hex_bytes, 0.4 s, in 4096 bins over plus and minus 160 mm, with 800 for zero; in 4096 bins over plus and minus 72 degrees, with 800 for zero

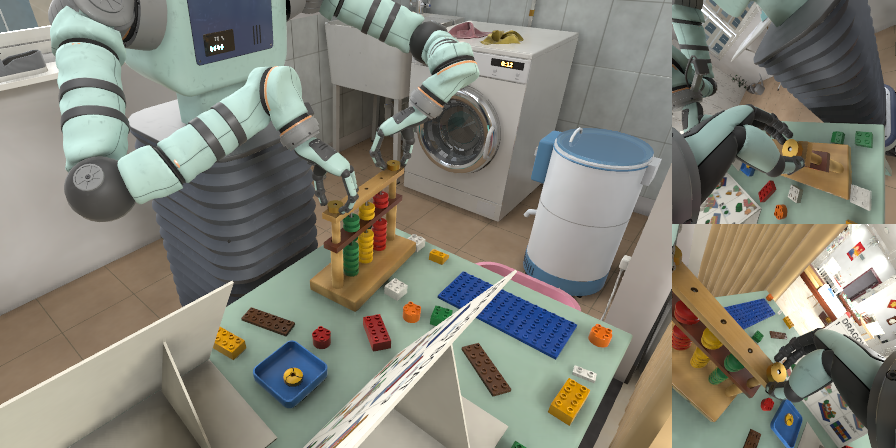R -12 390 652, 0 100 0, 84 0 -54, 28, tips 11 18 104, 21 59 106, 5 59 105. L 101 390 803, 0 100 0, 99 0 14, 29, tips 14 -18 105, 20 -59 106, 6 -60 105. Base. Camera 1320, -1 55 83, 100 3 0

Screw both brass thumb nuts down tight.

7FA8028147FF7F769388A8088108007F47F17FE80D8038007FA8018217FD8056838A97FD7EC800800800800800800800800800800
